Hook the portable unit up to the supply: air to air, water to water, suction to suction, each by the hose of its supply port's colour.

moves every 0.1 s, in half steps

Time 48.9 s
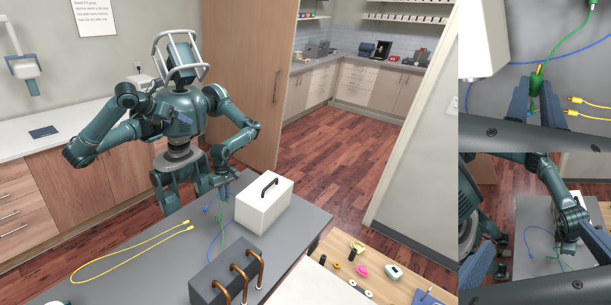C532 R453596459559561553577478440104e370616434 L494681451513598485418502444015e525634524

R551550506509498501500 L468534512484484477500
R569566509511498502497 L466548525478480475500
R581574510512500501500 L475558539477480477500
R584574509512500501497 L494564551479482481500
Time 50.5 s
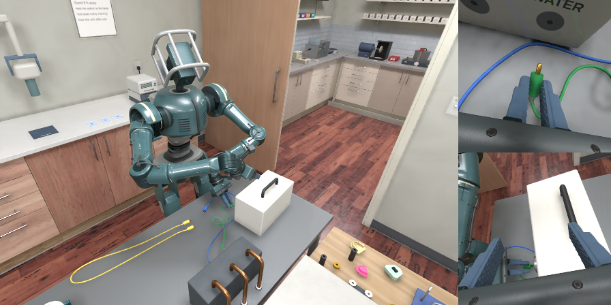C532 R522655462542564565577513438080e423634431 L502719481547579461436500423015e536652541

R584562502494500523500 L500512500
R581560502493498524497 L500510500502500501508
R574554502494498523500
R555538501493500517497 L497508501
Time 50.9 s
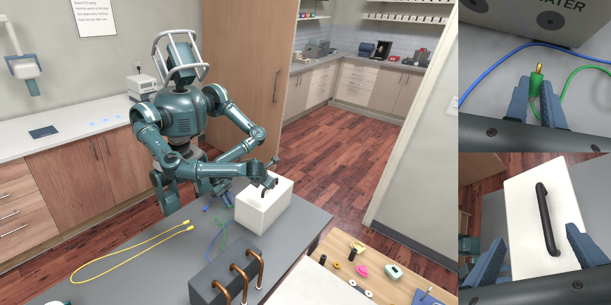C532 R538667463529572563575524438074e447632442 L502720481547579461436500423015e535652541

R532522500495500511500
R513508499498500503497
hold
R501498498500500500497
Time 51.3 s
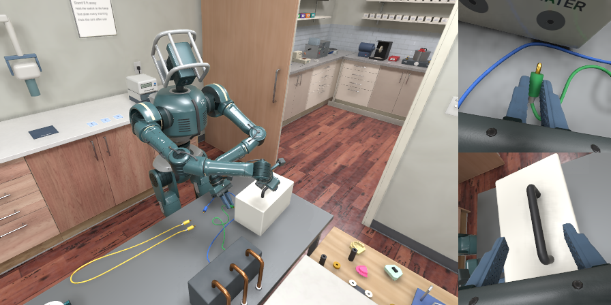C532 R541669464527574562575525438068e454631447 L502720480547579461436500423015e535652541

hold
R500500500500500500497
R500500500
R500500500500500500497
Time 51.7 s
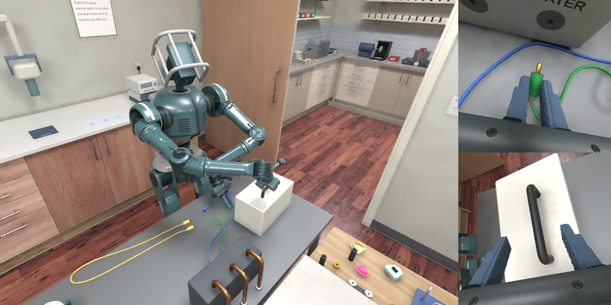C532 R541669463526574562575525438062e454631448 L502720480547579461436500423015e535652541

hold
R500500500500500500497
hold
R501500498500502500497
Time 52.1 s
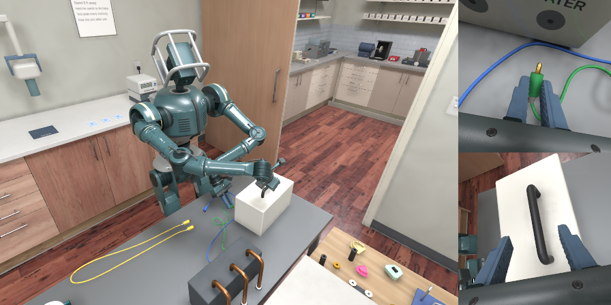C532 R541669464526574562574525438056e454631448 L502720480547579461436500423015e535652541

hold
R498500499500500500497
hold
R500500500500500500497
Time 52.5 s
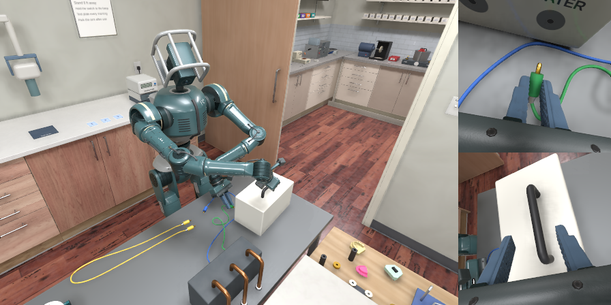C532 R541669463527574562574525438050e454631447 L502720480547579461436500423015e535652541

hold
R500500500500500500497
hold
R500502500500500500497 L497504501502500501490
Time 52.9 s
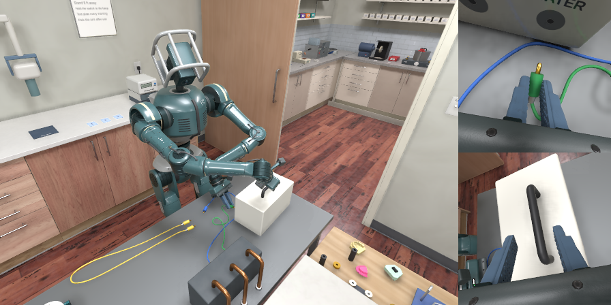C532 R541669463527574562574525438044e454631447 L502720480547579461436500423015e535652541

R500506500 L499502502500500500500
R500512500 L500500500
R496520502 L501494498
R495526504 L502486497502500501500
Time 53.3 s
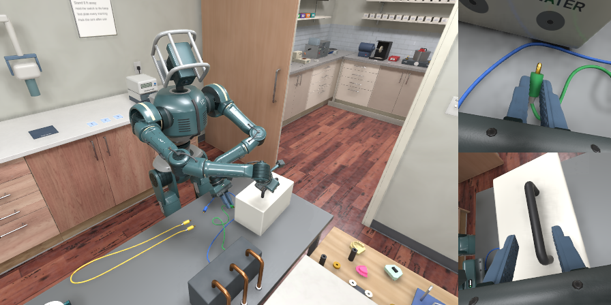C532 R540672464527574562574525438044e453632447 L502719480547579461436500423014e535652541

R493530503 L507476493505500503500
R495530504 L511470491507500505500
R495524504 L512468489507500507500
R498512503500500500460 L512472489504500508500
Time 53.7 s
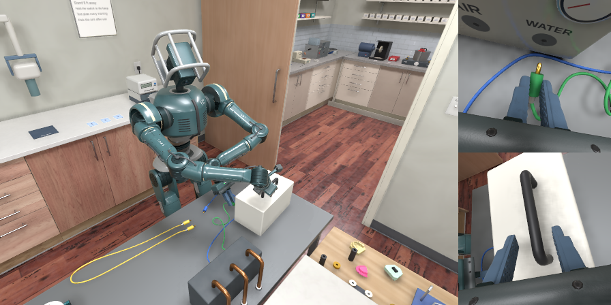C532 R539677464527574561574525438044e452635447 L504713478543583465436501423014e538648541

R499506502501500498460 L511480491
R500504500500500500460 L509488494501500503500
R500502500500500500500
L501498498
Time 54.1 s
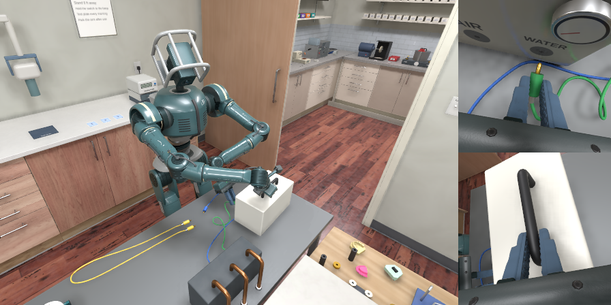C532 R540678464527574561574525438014e452636447 L506711477542584465436500423014e539646542

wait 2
R498500503
hold
R496504502
R496506502
R495510504
R495514504
R495518504
R495520504
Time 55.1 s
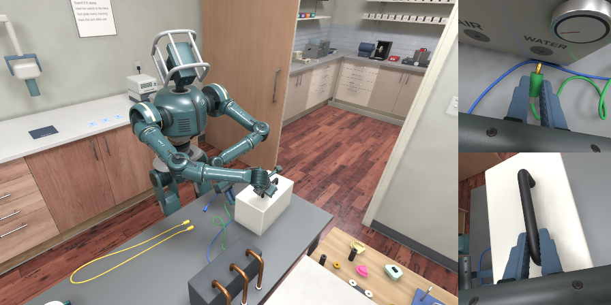C532 R540678464527574562574525438014e452636447 L506711477542584465436500423014e539646542

hold
hold
L507500493505498506500
L512498489509496511500
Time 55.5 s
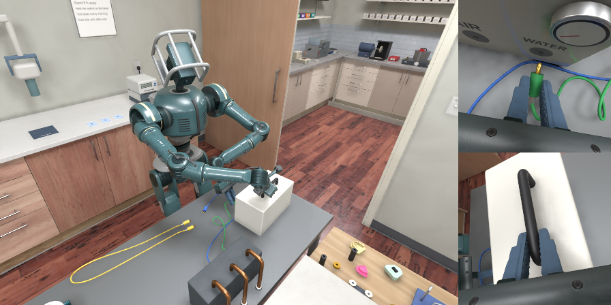C532 R540678464527574561574524438014e452636447 L507711477540586468437500422014e539646542

L515498489
L512500489
R495522504 L515500489
L516500487
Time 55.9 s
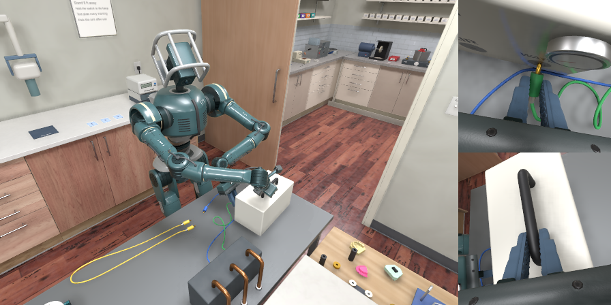C532 R540678464527574561574524438014e452636447 L509711475538587470437500422014e540645543

R494524505 L520500485499498497500
R493526507 L528498481496498495500
R492530509 L535498473495498494500
R490532510 L544498467491498492500
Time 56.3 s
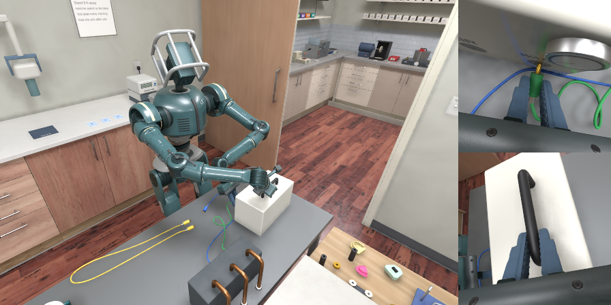C532 R540678464529574561575523437014e452636447 L509711475538588471438501422014e540645542

L552498463491496489500e502488497
R489534512 L558494458489496488500
L553490462
hold
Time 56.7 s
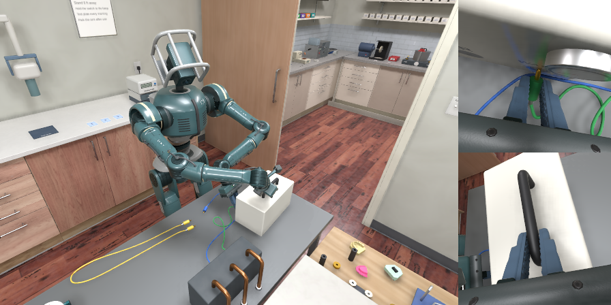C532 R540678464529574561576521438014e452636447 L511712473538588470438500422015e540645542

hold
hold
L548486470
L550488469491494489500
